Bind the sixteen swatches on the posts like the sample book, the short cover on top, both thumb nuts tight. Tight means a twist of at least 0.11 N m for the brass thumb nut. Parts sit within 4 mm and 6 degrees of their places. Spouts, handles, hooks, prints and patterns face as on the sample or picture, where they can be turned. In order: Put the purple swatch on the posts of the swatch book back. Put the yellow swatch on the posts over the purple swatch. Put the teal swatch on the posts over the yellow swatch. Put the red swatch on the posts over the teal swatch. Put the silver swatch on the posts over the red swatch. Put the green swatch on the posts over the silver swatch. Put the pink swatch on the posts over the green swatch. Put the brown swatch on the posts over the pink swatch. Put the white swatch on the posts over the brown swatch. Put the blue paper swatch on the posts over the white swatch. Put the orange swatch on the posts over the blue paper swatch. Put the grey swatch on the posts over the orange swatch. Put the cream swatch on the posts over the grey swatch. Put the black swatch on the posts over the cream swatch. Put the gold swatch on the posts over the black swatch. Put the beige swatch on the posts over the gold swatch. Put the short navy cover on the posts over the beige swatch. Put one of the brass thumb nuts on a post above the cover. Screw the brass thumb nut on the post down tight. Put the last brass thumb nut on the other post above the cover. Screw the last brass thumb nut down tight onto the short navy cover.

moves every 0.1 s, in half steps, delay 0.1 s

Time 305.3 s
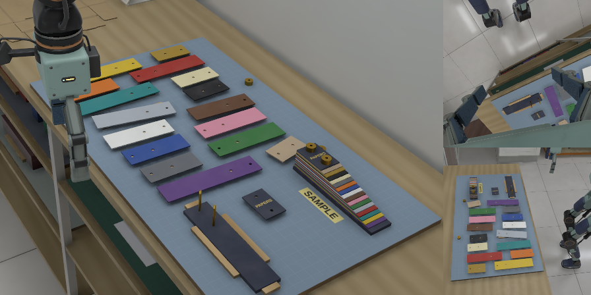C537 R455657458500600500464500593138e383546429

hold
B501501501
B504504502
B508509504
B511514506
B515518508
B518522510
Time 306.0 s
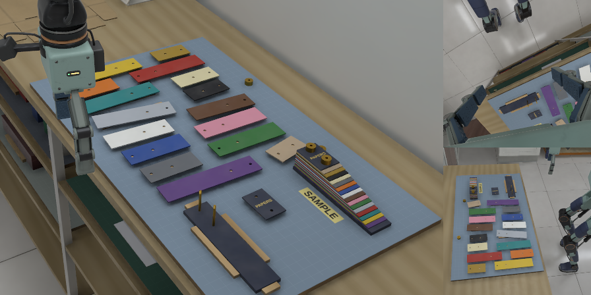C537 R456657464500600501463500593138e384546434

B521525511
B524529513
B526532514
B527534515
B529535516
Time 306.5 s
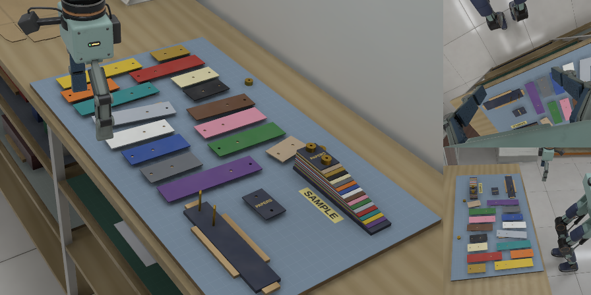C537 R460657486500600501459500591138e389546453

B530536516
B531537517
B531538517
B530537517
B529535516
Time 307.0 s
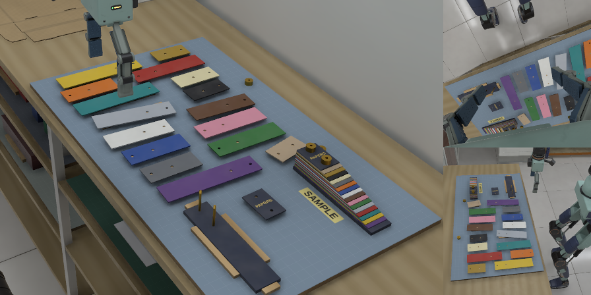C537 R463657517500600500453500588138e395546480

B528534515
B527532514
B524530513
B522527512
B519523511
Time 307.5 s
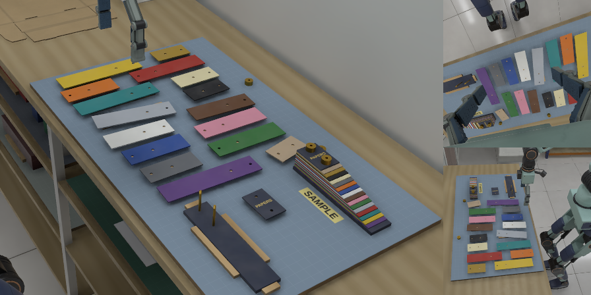C537 R464657546500600500448500585138e398546504

B516519509
B513515507
B510511505
B506507503
hold
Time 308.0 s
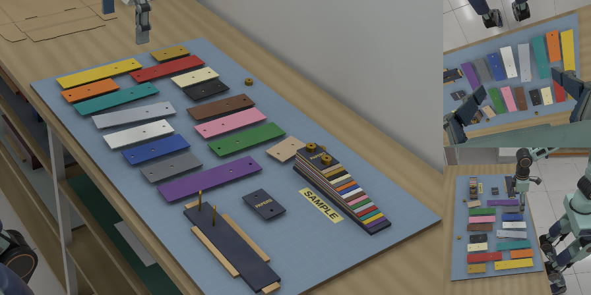C537 R464657561500600500445500584138e400546518

hold
hold
hold
hold
R504502497500500500460
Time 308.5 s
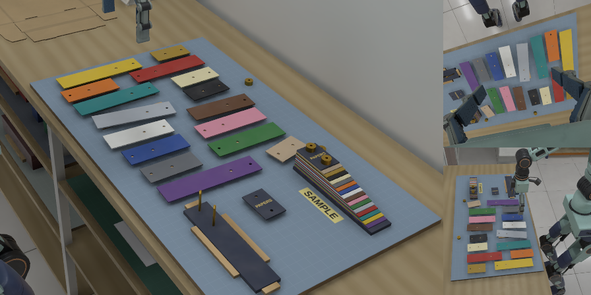C537 R464657562500600500445500584138e400546519

R510504494500500500460
R525514484500500500460
R539524473500500500460
R560536460500502500460
R575546449500502500460
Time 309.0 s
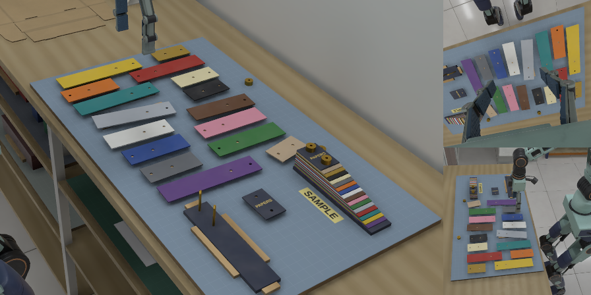C537 R471661558500600501445500584094e403547521

R585556443500500500469
R589564441
R588566443499502497500
R589564441499502497500
R589564441
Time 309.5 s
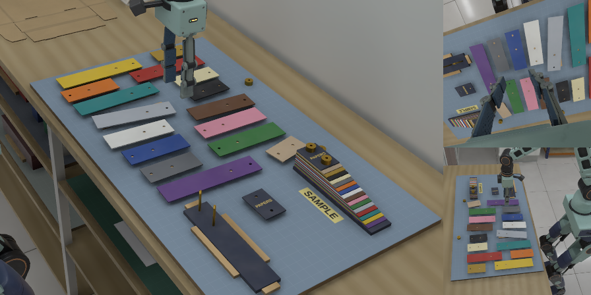C537 R495678542500600500446500584055e423555528

R586566442501502498500
R581566446
R574562451
R558558463
R540550476
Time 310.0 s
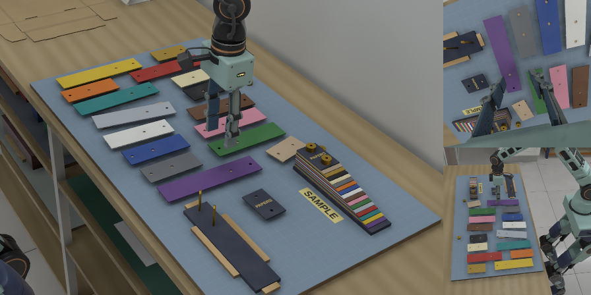C537 R517695527499600501447499585055e446570526

R520538488499500497500
R506528497
R502516501
hold
R500500500
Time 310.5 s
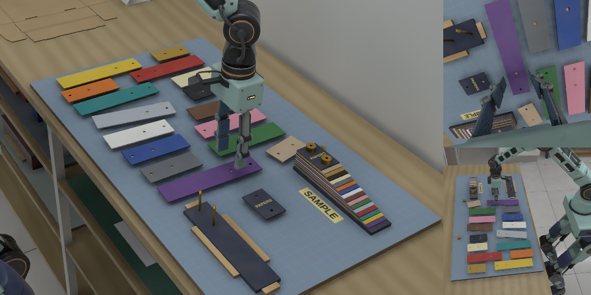C537 R521704524500600500447500585055e454577525

hold
hold
R504504502
R507508504500502500500
R510518503
R508528502
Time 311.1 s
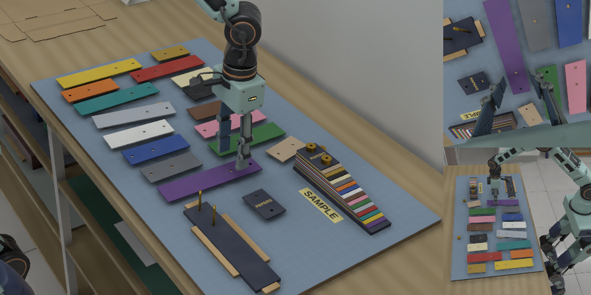C537 R522705525500600500448500585055e454578525

R504532500
R503530499
R500520500
R500510500
R498504499
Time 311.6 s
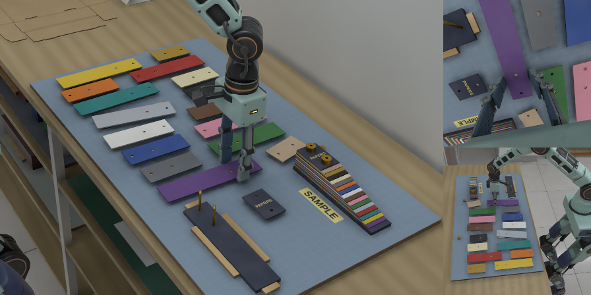C537 R523712525500600500448500585055e458583526

hold
R500500500
R500500500500500500491
hold
hold
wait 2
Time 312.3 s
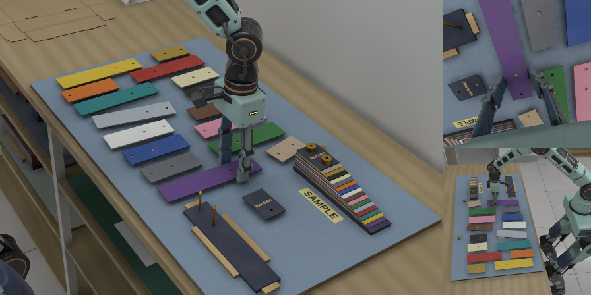C537 R523712525500600500448500585054e458583526

hold
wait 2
R500492500500500500496
R500482500
R500458500500498500500
R500436496500494500500
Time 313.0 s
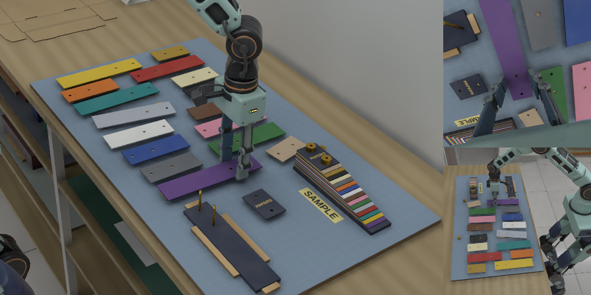C537 R523711525500600500448500585049e457582526

R497430485500484500500
R494440474500472500500
R490462463499458502500
R487484457499448502500
R487496452500442500500
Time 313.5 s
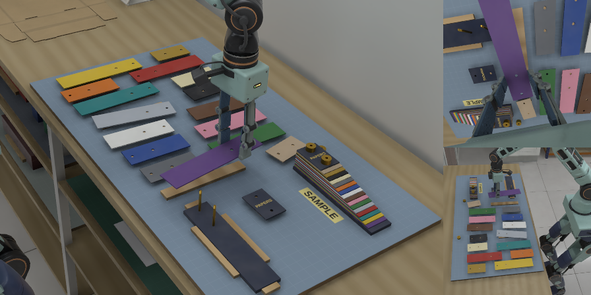C537 R521695519501600500431500572049e451572520

R486500449500442500500
R485500449499442502500
R486500449499442502500e494492465
R486500449500440500500e494494465
R486500449500440500500
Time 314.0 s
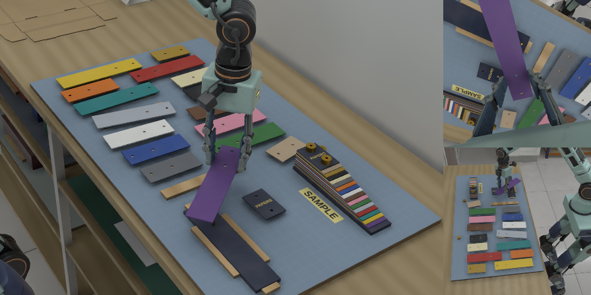C537 R517695505501600500403501524049e449569509

R485500447500442500500
R487500448500442500500
R488500450500442500500
R486500454499446502500
R489504462499456502500
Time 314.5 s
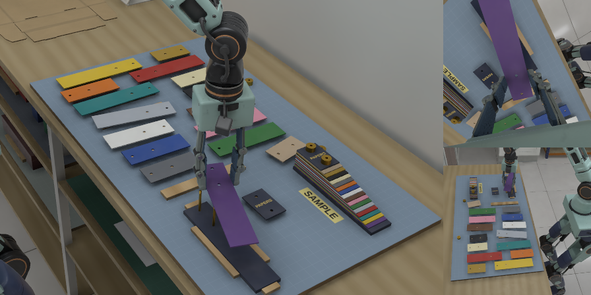C537 R514695491501600500405501468049e446568497

R492508473500468500500
R497514485500480500500
R498516495
R501514498
R500508500
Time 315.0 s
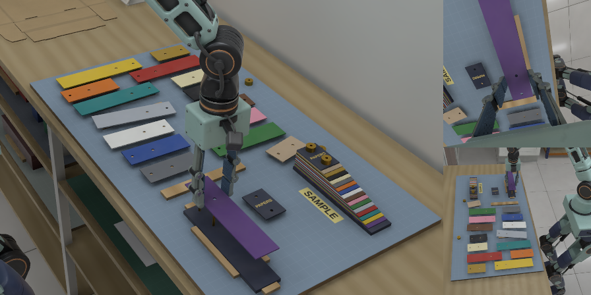C537 R512697485500600500417500444049e446569492

R500502500
hold
hold
R500500500499498497500
R501502498497498496500
R501506498496500498500
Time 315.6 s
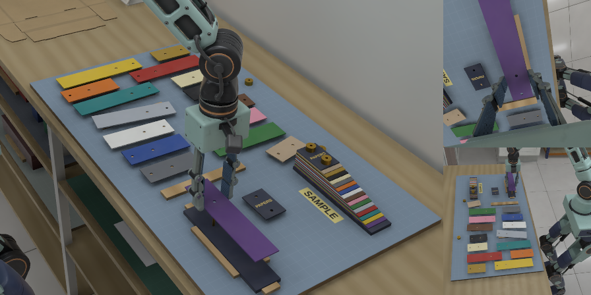C537 R512698485501600500417501444049e446569492

R500508500
R499510502498500499500
R500510500
R500510500
R500510500
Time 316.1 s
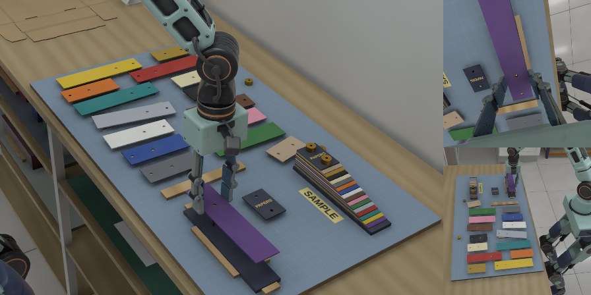C537 R512701485502600498417501444049e447570493

R500510500
R500510500
R500510500
R500510500
R500510500
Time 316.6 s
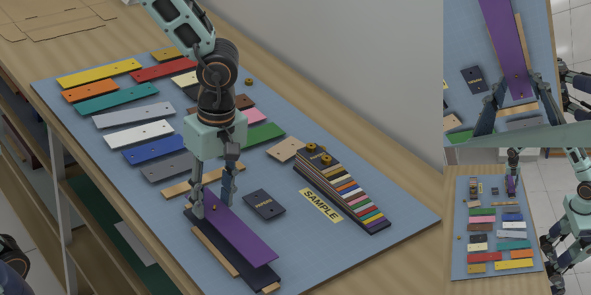C537 R512703485502600498417501444049e449571492

R500510500
R500510500
R500510500
R500510500
R500510500
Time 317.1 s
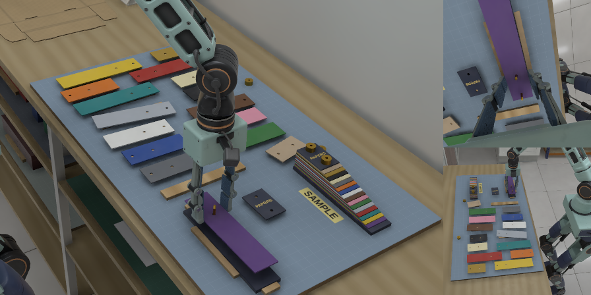C537 R512706485502600498417501444049e450573492

R500510500
R500510500
R500510500
R500510500
R500510500
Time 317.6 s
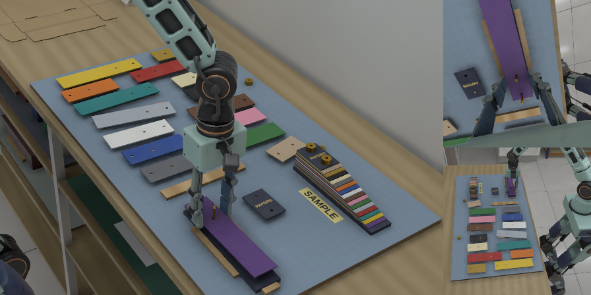C537 R512709485502600498417501444049e451574492

R500510500
R500508500
hold
hold
hold
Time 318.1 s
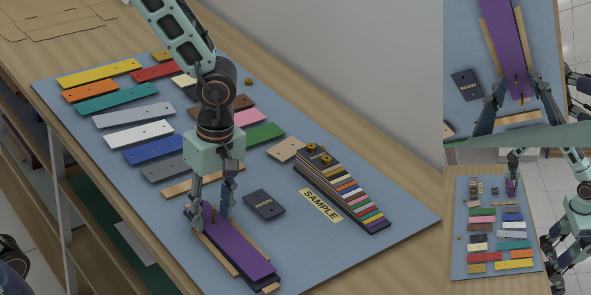C537 R512711485502600498417501444049e453575492

R500498500500500500510
R500500500500500500506
R500500500
hold
hold
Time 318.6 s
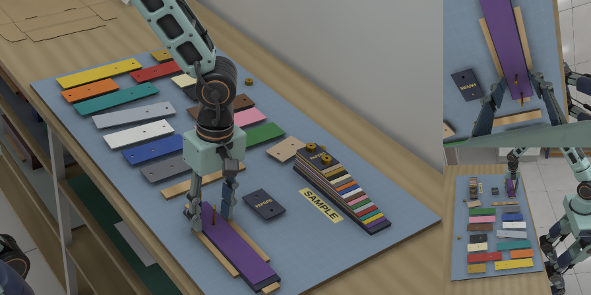C537 R512711485502600498417501444055e453575492

hold
R500496500
R500488500
R499470502
R497448505500502500500
R491440520500508500500
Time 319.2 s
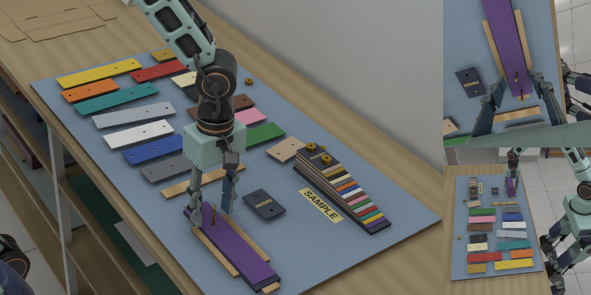C537 R512706485503600498417501444055e451573492

R482446542502514501500
R468464569502522501500
R458484591500530500500
R451496608500534500500
R448500613502536501500
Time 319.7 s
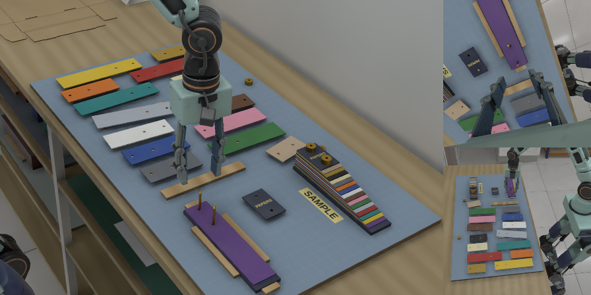C537 R504696502503600498408502462055e442564501

R449500611502538501500
R448500610502538501500
R447500615502538501500e473488567
R448500613502538501500
R448500613502538501500
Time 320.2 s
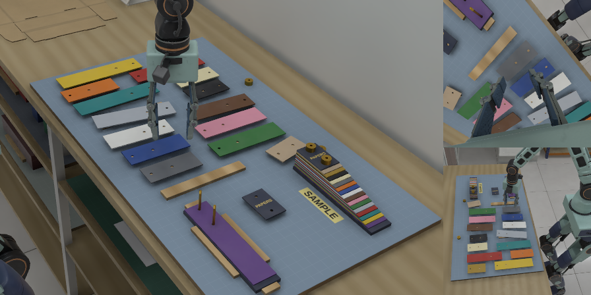C537 R489696534502600499400502497055e434559519

R447500615502538501500
R447500615502538501500
R447500615502538501500
R448500613502538501500
R448500613502538501500
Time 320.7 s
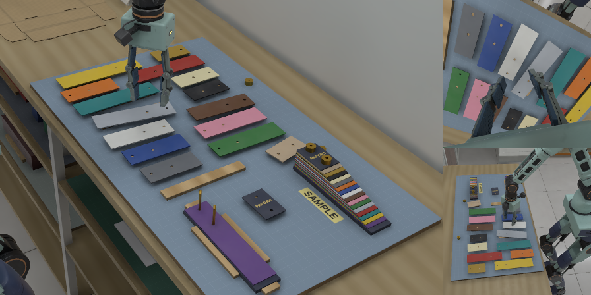C537 R475696566501600499405501532055e427559536

R447502615503538499500
R447502615503538499500
R448502613502538501500
R449506616502538501500
R449516611502538501500
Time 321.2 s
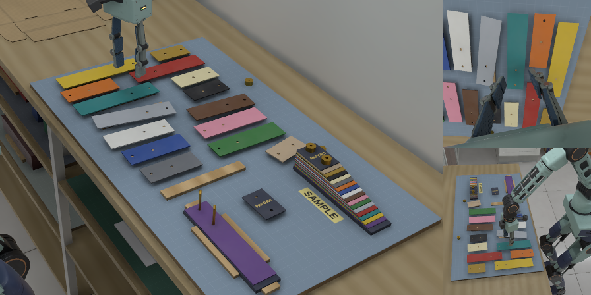C537 R460697597500600499423501564055e418563552

R451526603503534499500
R461532586503528499500
R471532562502520501500
R485524533502512501500
R495512513
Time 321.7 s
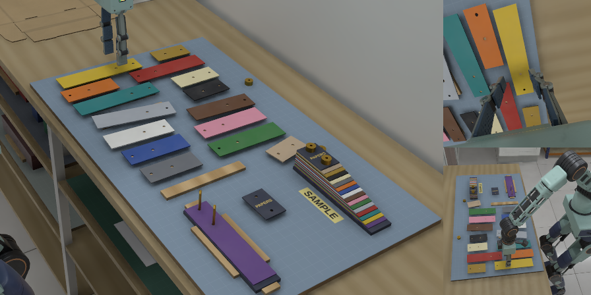C537 R450704620500600499442500582055e412573568

R498504504
R500502500
hold
hold
hold
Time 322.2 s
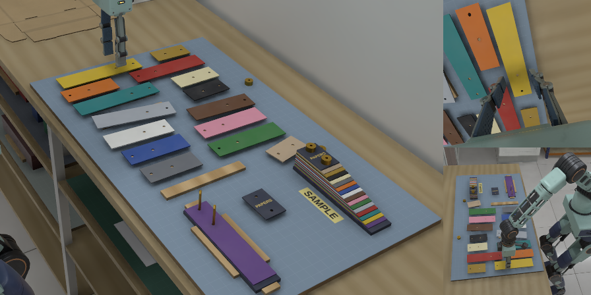C537 R449705621500600500443500582055e412575570

R500502500
R500506500
R500514500502502501500
R500522500e499512511
R501528498e500516513
R500526500e503514511
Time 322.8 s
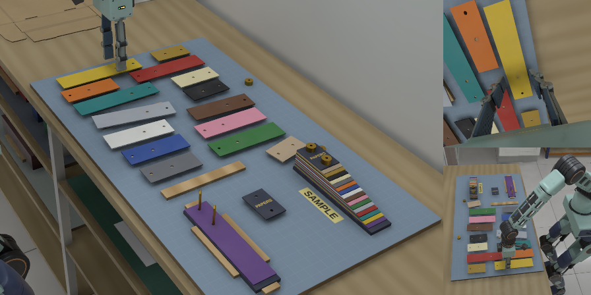C537 R449709621499600501444499583055e413576571

R502518501e503510506
R502508501e503504504
R500504500e501502503
hold
hold
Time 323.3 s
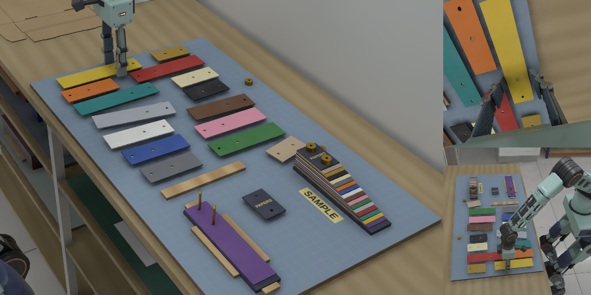C537 R450713621499600501444499583055e413579573

R498500499500500500491
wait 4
R500500500500500500496
hold
hold
R500492500
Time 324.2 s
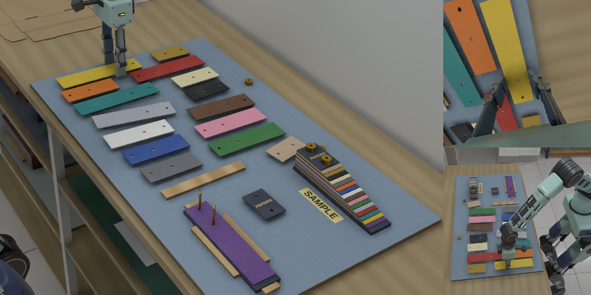C537 R449713621499600501444499583049e413579573

R500480500
R502458496500498500500
R506438489500496500500
R514432469500490500500
R527442446498482499500
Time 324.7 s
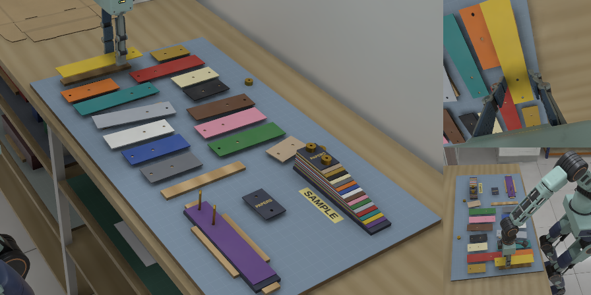C537 R450702619500600502442499581049e412573569

R539464419498474499500
R548484399499468502500
R550496391499464502500
R552500387500464500500
R553500385498464499500
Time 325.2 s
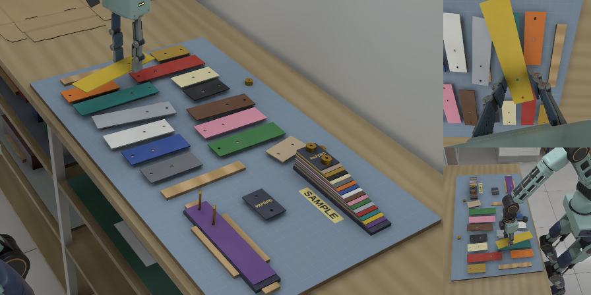C537 R462695594500600502421499562049e417563553

R552500387497462501500
R552500387497462501500
R552500387498464499500
R552500387500464500500
R552500390500462500500
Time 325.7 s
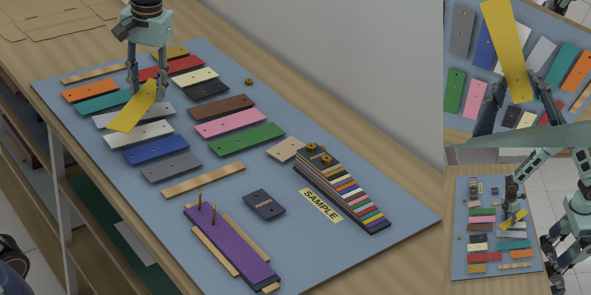C537 R476695562500600501405500531049e426559536

R554500386498462499500
R551500389498464499500
R551500389498464499500
R552500390498462499500
R553500388498462499500
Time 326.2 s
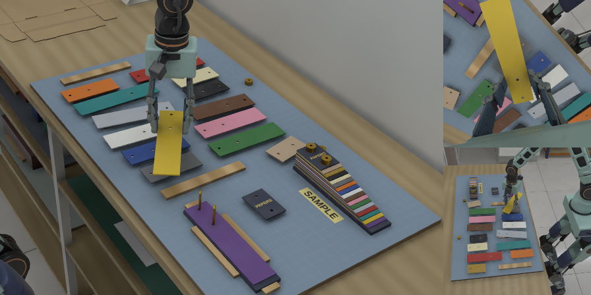C537 R491695531500600501400500496049e434559519

R552500387500464500500e528516447
R552500387500464500500
R551502389498464499500
R552500390498464499500
R549500397498466499500
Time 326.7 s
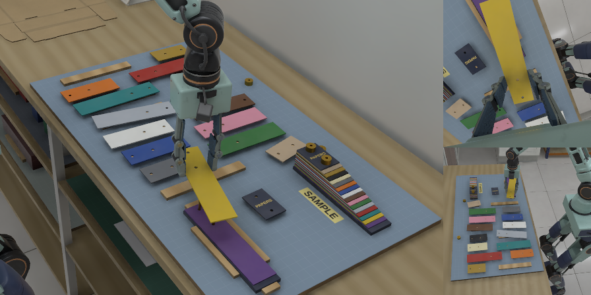C537 R505695500500600500408500462049e442564503

R538504416499472497500
R527510442501480498500
R515514467498488499500
R508516486
R503512499
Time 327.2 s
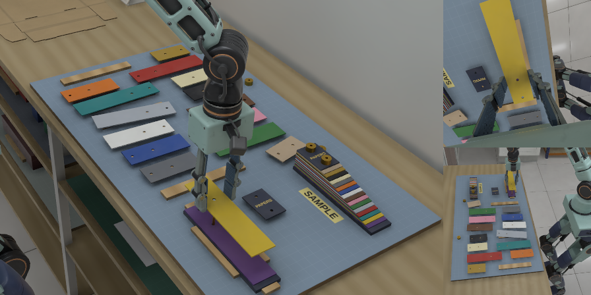C537 R513698482500600500417500444049e447570491

R502508501
hold
R500500500
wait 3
R499502502
R499504502
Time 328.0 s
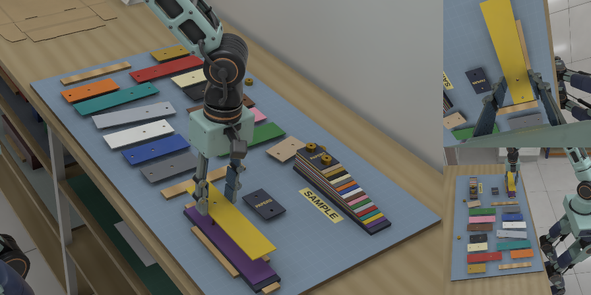C537 R513699482500600500417500444049e448571491

R500508500
R500510500
R500510500
R500510500
R498510499
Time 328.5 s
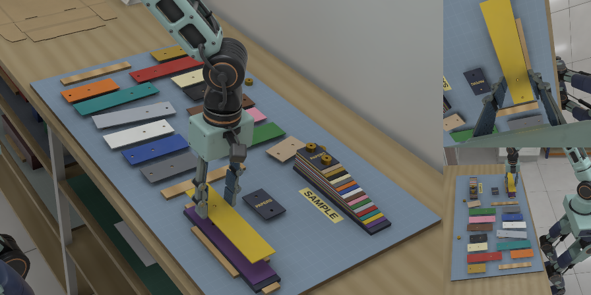C537 R513701482500600500417500444049e449572491

R498510499
R500500500
hold
hold
hold
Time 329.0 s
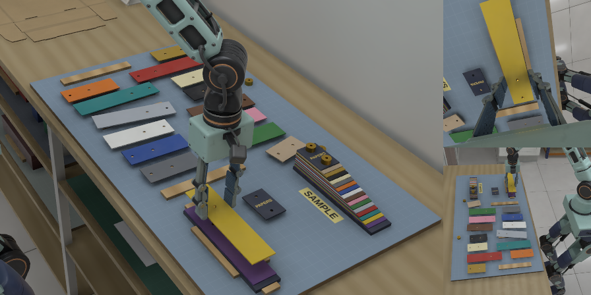C537 R513702482500600500417500444049e449572491

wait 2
R498498499
R498496499
R501494498
R500494500
R500496500
hold
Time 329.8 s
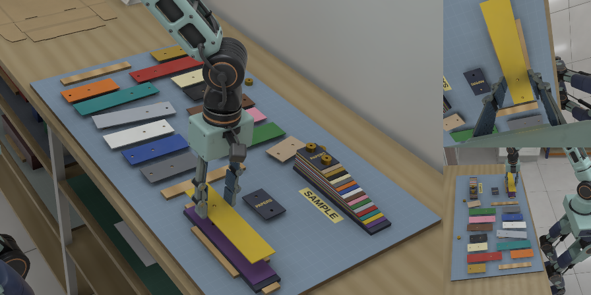C537 R513701482500600500417500444049e449571491

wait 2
R500502500
R500504500
R500508500
R500510500
R500512500
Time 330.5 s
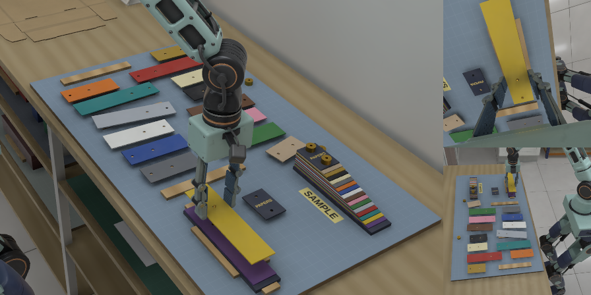C537 R513702482500600500417500444049e449572491

R500512500
R500510500
R500510500
R500510500
R500510500
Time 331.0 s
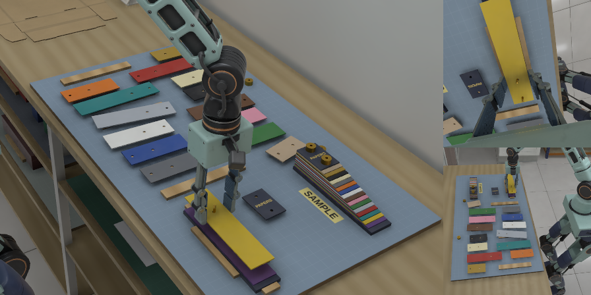C537 R513705482500600500417500444049e451573491

R500510500
R500512500
R500512500
R500510500
R500510500
